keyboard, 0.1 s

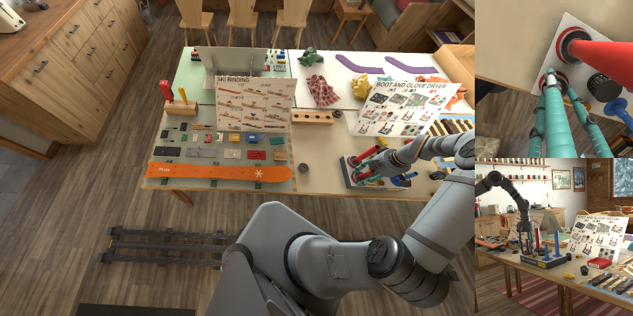R 605 754 264, 0 100 1, 43 -1 90, 56. Base. Camera 827, 0 90 44, 100 0 0

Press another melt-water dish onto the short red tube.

> r2 x17
